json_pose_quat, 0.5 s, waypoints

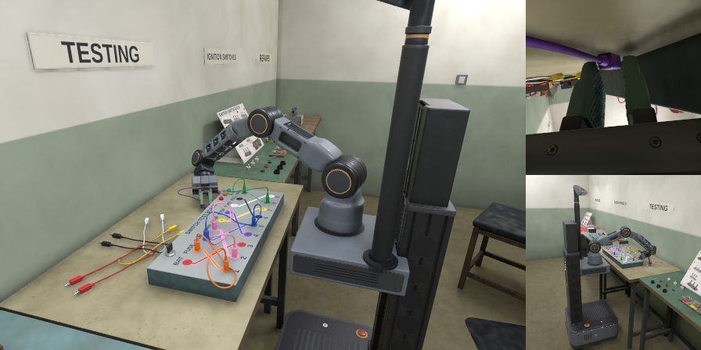R 543 -18 26, -36 65 -67, -88 -48 0, 20. Base. Camera 35 958 532, 27 -90 -34, -96 -29 2
{"arm": {"position": [0.543, -0.018, 0.026], "rotation": [0.209, -0.787, 0.464, 0.350], "gripper": 0.020}, "base": [0.000, 0.000, 0.000]}

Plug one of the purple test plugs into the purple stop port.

{"arm": {"position": [0.545, -0.022, 0.022], "rotation": [0.251, -0.748, 0.442, 0.426]}}
